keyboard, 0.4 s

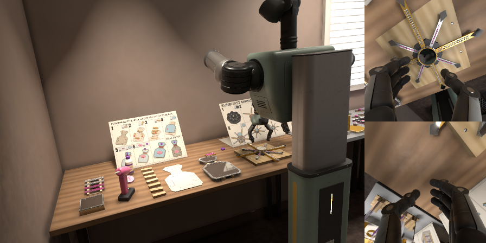R 625 519 1545, 0 100 -1, -90 0 43, 21, tips 0 -20 145, 23 18 146, 0 18 146, -23 19 147. L 393 500 1395, 0 100 0, 97 0 -25, 67, tips 0 43 145, 23 -39 147, 0 -42 147, -23 -40 146. Base. Camera 605, -2 25 97, 99 10 0

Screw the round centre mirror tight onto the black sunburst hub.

L> a23 r38 s31 q1 x3 index 0 -1 0
